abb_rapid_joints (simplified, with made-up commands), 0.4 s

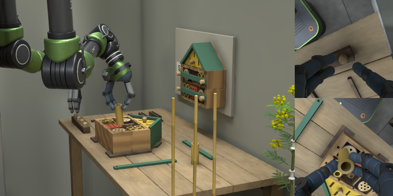R joints -46 -4 109 -40 -110 -87, 367 -16 172, 1 4 -100, -52 85 3, 17, tips 0 -17 145, 12 17 146, -12 18 146. L joints 31 -4 92 -13 -55 -157, 415 437 63, -6 -7 -100, 65 76 -9, 27, tips 0 23 145, 12 -22 147, -12 -22 147. Torso joints 828. Base. Camera -424 -1413 555, 53 82 -22, 84 -55 -1
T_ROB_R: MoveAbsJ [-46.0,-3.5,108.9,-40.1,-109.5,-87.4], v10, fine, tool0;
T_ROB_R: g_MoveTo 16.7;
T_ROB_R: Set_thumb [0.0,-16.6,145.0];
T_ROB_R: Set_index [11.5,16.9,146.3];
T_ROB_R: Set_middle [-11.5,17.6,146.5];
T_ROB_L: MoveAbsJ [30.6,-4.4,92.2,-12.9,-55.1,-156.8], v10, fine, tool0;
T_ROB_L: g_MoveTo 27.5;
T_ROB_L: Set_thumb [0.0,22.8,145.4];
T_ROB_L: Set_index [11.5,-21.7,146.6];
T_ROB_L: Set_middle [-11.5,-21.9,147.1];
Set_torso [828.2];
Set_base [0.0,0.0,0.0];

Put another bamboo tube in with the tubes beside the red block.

T_ROB_R: MoveAbsJ [-54.2,12.6,89.5,-39.6,-107.9,-94.8], v300, fine, tool0;
T_ROB_R: g_MoveTo 2.0;
T_ROB_R: Set_thumb [0.0,-8.9,142.2];
T_ROB_R: Set_index [11.5,10.3,144.3];
T_ROB_R: Set_middle [-11.5,10.8,143.6];
T_ROB_L: MoveAbsJ [30.7,-4.5,92.3,-12.8,-55.1,-156.8], v10, fine, tool0;
T_ROB_L: g_MoveTo 27.4;
T_ROB_L: Set_thumb [0.0,23.3,145.3];
T_ROB_L: Set_index [11.5,-21.5,146.6];
T_ROB_L: Set_middle [-11.5,-22.0,147.0];
Set_base [0.0,-0.2,0.0];
